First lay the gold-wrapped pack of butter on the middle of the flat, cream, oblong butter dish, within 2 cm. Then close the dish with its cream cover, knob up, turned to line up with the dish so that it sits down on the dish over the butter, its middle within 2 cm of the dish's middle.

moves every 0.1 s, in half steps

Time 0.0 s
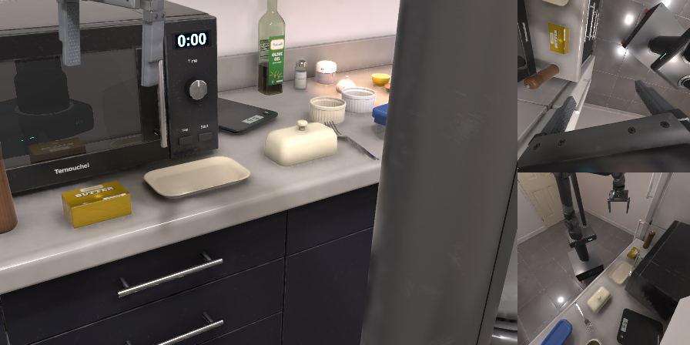C525 R457542413492600497588506453110e536490348

hold
R499504504502498499500
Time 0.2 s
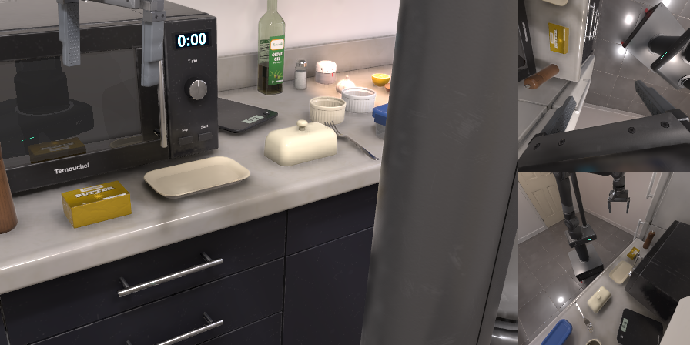C525 R457542413492600498588506453110e536490348

R497512509504494499500
R490526520506486500500
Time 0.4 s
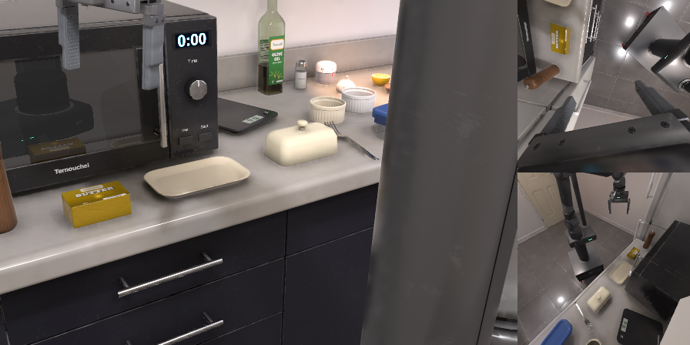C525 R456544414492600499589506454110e536490348

R486542534511478501500
R481556544515472499500
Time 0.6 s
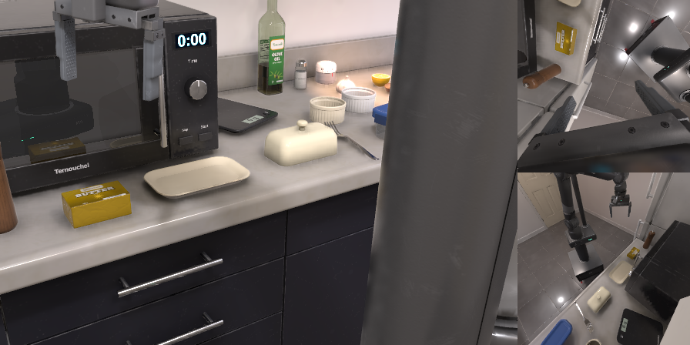C525 R454550419492600503593509465110e534490350

R479562549518470498500
R479564551518468498500
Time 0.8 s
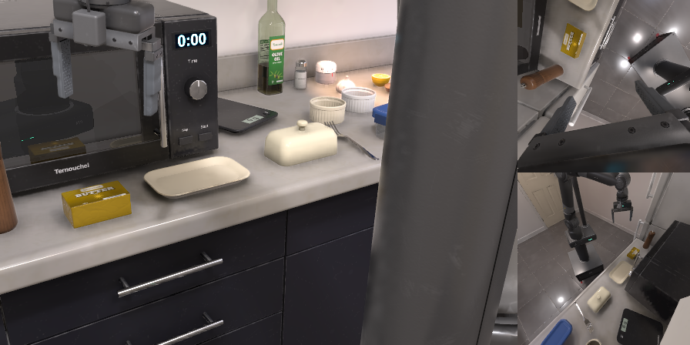C525 R452557424492599509597510477110e532491352

R479564551518468498500
R477564552519468500500
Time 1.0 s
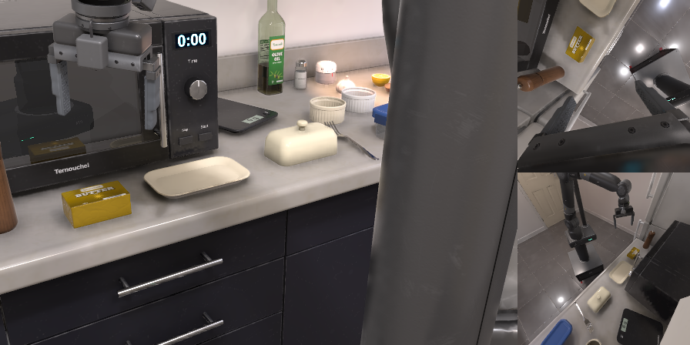C525 R449564430491599514599510489110e529492355

R477564550519468500500
R477564550519468500500
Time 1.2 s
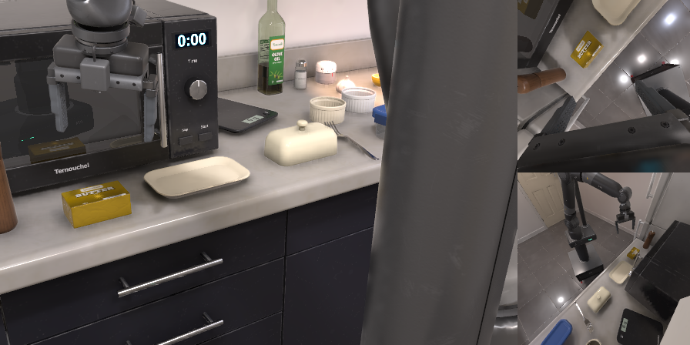C525 R447571436489597520599510502110e527493358

R477564550518468498500
R479564549518468498500
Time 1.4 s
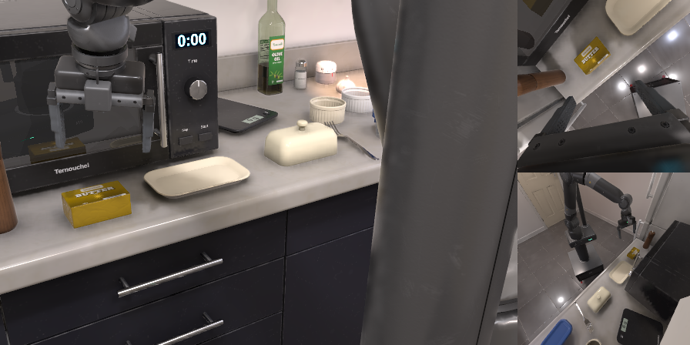C525 R445576440488596524599509512110e524495361

R478564547517468501500
R477566546517468501500
